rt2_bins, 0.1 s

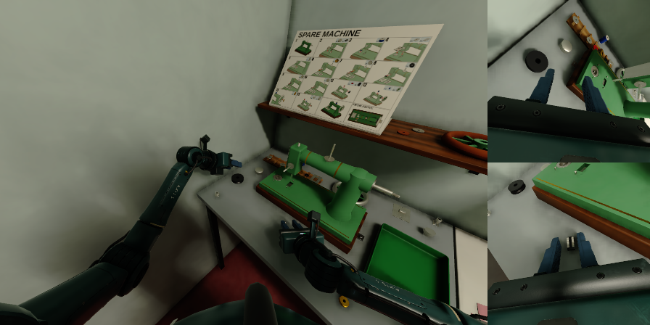R 445 -123 852, 84 12 -52, 14 -99 -1, 28. L 634 85 946, 60 -53 -59, -30 -84 46, 47. Base. Head 4 36. Camera 116 6 1345, 80 6 -59, 7 -100 0

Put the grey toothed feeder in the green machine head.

0 131 130 126 127 130 123 191 128 128 128 128 128 128 147 128 128 128 128 128
